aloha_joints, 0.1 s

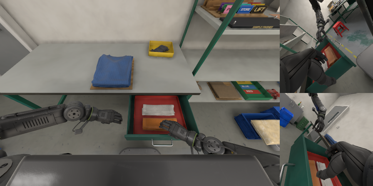R joints -40 78 -25 143 -62 -12 93, 251 -138 158, 30 38 -87, 51 71 48, 55, tips 12 5 104, 17 73 105, 3 73 105, -10 73 102, -23 73 92. L joints 50 78 -85 137 92 -32 -50, 289 141 174, 7 -19 -98, 1 98 -19, 55, tips 12 -6 105, 17 -73 105, 3 -74 105, -11 -73 102, -23 -75 92. Torso joints 663. Base. Head 0 54. Camera 124 0 685, 58 0 -81, 0 -100 0
[0.864, 1.358, -1.476, 2.386, 1.600, -0.558, -0.878, 0.68, 0.012, -0.006, 0.105, 0.017, -0.073, 0.105, 0.003, -0.074, 0.105, -0.011, -0.073, 0.102, -0.023, -0.075, 0.092, -0.694, 1.361, -0.429, 2.493, -1.087, -0.203, 1.629, 0.69, 0.012, 0.005, 0.104, 0.017, 0.073, 0.105, 0.003, 0.073, 0.105, -0.010, 0.073, 0.102, -0.023, 0.073, 0.092, 0.663, 0.000, 0.000, 0.000, -0.002, 0.951]

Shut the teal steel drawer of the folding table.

[0.864, 1.358, -1.475, 2.385, 1.600, -0.558, -0.878, 0.68, 0.012, -0.005, 0.105, 0.017, -0.073, 0.105, 0.003, -0.074, 0.105, -0.010, -0.074, 0.102, -0.023, -0.075, 0.092, -0.895, 1.249, -0.360, 2.482, -1.484, -0.300, 1.904, 0.69, 0.013, 0.005, 0.105, 0.017, 0.073, 0.105, 0.003, 0.073, 0.105, -0.011, 0.073, 0.102, -0.024, 0.075, 0.092, 0.663, 0.000, 0.000, 0.000, -0.001, 0.951]
